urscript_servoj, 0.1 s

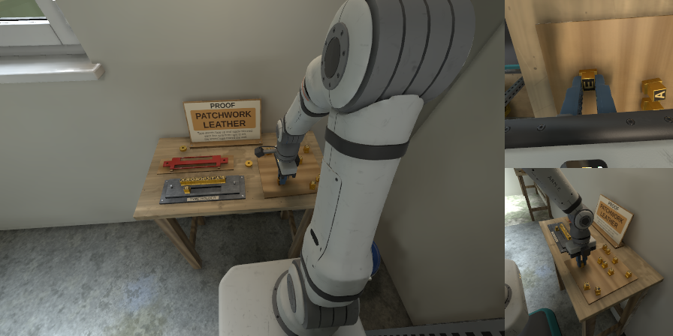R joints 2 14 132 0 34 86, 433 -15 834, 1 0 -100, 100 4 1, 15. Torso joints 391. Camera 1 141 1419, 64 -7 -76, -11 -99 0
servoj([0.0410, 0.2411, 2.2999, -0.0008, 0.5954, 1.4947])
rq_move(219)
set_torso([0.391])

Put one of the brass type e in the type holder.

servoj([0.0410, 0.2145, 2.2916, -0.0006, 0.6296, 1.4946])
rq_move(254)
